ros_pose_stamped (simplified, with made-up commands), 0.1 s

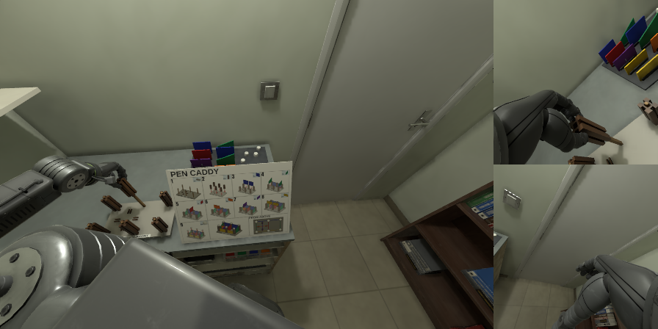R 525 -264 563, 0 0 -100, 100 0 0, 81, tips 13 -10 103, 18 89 104, 3 90 105, -11 90 102, -24 88 86. L 261 573 201, -1 8 -100, -86 -51 -3, 19, tips 13 -22 104, 20 -53 105, 5 -54 105, -8 -35 47, -18 -36 43. Base. Head 23 49. Camera 124 31 678, 61 26 -75, 39 -92 0
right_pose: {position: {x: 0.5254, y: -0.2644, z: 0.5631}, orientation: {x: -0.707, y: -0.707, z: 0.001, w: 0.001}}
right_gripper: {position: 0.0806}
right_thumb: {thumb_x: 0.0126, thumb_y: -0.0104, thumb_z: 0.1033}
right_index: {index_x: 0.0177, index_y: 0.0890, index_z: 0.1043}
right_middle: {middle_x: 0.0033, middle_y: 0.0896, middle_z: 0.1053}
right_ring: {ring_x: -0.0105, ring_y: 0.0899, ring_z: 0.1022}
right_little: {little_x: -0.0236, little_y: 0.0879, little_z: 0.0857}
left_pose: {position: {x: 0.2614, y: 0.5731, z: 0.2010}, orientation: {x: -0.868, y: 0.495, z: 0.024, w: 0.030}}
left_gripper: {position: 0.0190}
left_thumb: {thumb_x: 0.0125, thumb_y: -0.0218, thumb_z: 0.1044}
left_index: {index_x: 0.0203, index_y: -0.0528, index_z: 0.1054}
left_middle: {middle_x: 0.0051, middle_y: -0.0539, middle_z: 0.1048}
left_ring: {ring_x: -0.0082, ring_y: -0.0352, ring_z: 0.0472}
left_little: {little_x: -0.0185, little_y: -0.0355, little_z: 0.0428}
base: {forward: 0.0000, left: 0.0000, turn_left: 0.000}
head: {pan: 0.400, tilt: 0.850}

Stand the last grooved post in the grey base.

right_pose: {position: {x: 0.5254, y: -0.2642, z: 0.5631}, orientation: {x: -0.707, y: -0.707, z: 0.001, w: 0.001}}
left_pose: {position: {x: 0.2607, y: 0.5731, z: 0.1832}, orientation: {x: -0.868, y: 0.495, z: 0.024, w: 0.031}}
left_gripper: {position: 0.0045}
left_thumb: {thumb_x: 0.0135, thumb_y: -0.0359, thumb_z: 0.1009}
left_index: {index_x: 0.0190, index_y: -0.0446, index_z: 0.1028}
left_middle: {middle_x: 0.0046, middle_y: -0.0478, middle_z: 0.1025}
left_ring: {ring_x: -0.0082, ring_y: -0.0353, ring_z: 0.0470}
left_little: {little_x: -0.0182, little_y: -0.0356, little_z: 0.0428}
base: {forward: 0.0001, left: -0.0001, turn_left: 0.000}
